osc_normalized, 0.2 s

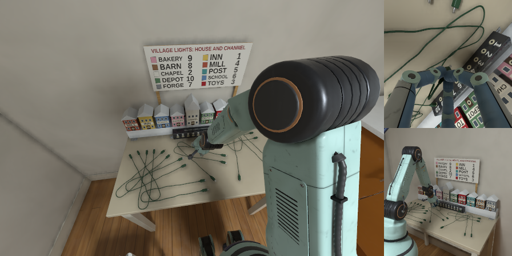R 486 99 895, 50 10 -86, 85 10 51, 2, tips 0 -12 145, 1 1 140, -11 7 146. Base. Camera 54 198 1503, 69 -10 -71, -14 -99 0

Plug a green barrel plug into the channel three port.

[0.077, 0.049, -0.023, 0.179, -0.104, -0.298, 0.98, 0.000, 0.019, -0.018, -0.019, -0.007, -0.019, 0.025, -0.013, -0.019, 0.000, 0.000, 0.000]
